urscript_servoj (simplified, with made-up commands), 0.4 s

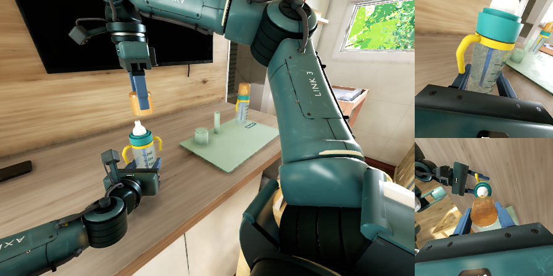R joints 143 37 -122 78 -51 103 142, 462 -253 227, 0 0 -100, 95 -31 0, 50. L joints 88 -1 -101 98 -1 -51 -84, 471 -238 48, 67 -73 -16, -74 -68 0, 55. Torso joints 291. Base. Head -49 29. Camera 89 -68 336, 58 -66 -48, -75 -66 0
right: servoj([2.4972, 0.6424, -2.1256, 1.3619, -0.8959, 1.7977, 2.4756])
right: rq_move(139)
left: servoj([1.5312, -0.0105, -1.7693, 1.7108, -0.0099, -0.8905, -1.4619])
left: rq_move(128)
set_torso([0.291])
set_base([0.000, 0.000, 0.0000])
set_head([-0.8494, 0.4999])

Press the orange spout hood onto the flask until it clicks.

right: servoj([2.4725, 0.6172, -2.1161, 1.3753, -0.8901, 1.7595, 2.5087])
right: rq_move(166)
left: servoj([1.5319, -0.0094, -1.7727, 1.7116, -0.0082, -0.8903, -1.4645])
left: rq_move(159)
